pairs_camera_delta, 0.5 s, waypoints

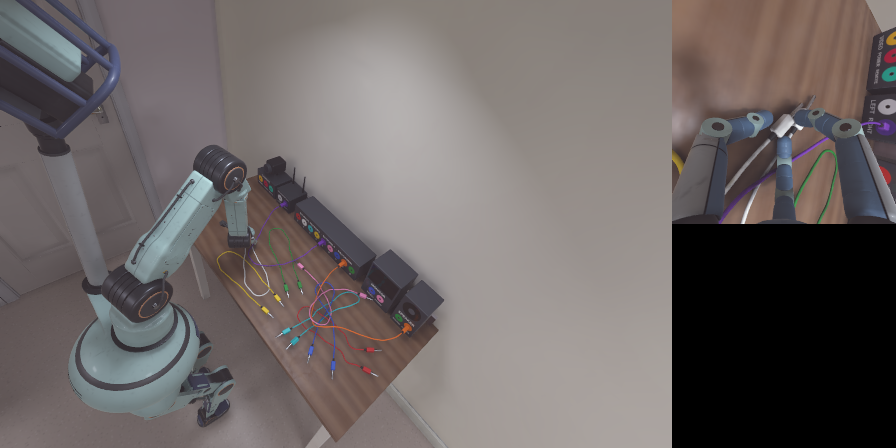R -396 46 1334, -22 -1 98, 88 -44 19, 29, tips 0 -22 146, 19 11 147, -19 12 146. Base. Camera 1889, 18 -67 -72

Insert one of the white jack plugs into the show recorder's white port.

position x=-1 y=+2 z=+4 rotation rx=+0.1 ry=+0.0 rz=+0.0 grip=-6 thumb thumb_x=+0 thumb_y=+5 thumb_z=+0 index index_x=-5 index_y=-3 index_z=+0 middle middle_x=+4 middle_y=-3 middle_z=+0
